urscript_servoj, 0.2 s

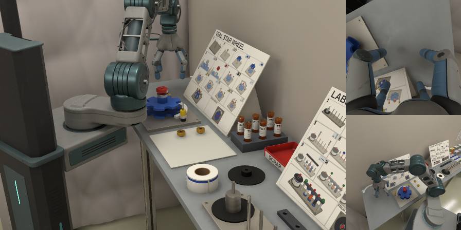R joints 69 -95 31 78 0 71 31, 522 41 110, -1 0 -100, 100 -9 -1, 116, tips 0 -68 158, 67 0 158, 0 67 158, -67 0 158. Torso joints 575. Base. Camera -757 -1177 687, 66 63 -40, 68 -73 -4
servoj([1.2046, -1.6546, 0.5462, 1.3581, -0.0074, 1.2431, 0.5459])
rq_move(71)
set_thumb([0.000, -0.068, 0.158])
set_index([0.067, 0.000, 0.158])
set_middle([0.000, 0.067, 0.158])
set_ring([-0.067, 0.000, 0.158])
set_torso([0.575])
set_base([0.000, 0.000, 0.0000])

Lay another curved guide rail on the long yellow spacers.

servoj([1.0170, -1.4743, 0.6728, 1.1701, 0.0050, 1.2992, 0.4491])
rq_move(65)
set_thumb([0.000, -0.070, 0.157])
set_index([0.069, 0.000, 0.158])
set_middle([0.000, 0.069, 0.158])
set_ring([-0.069, 0.000, 0.157])
set_base([0.000, 0.000, -0.0001])
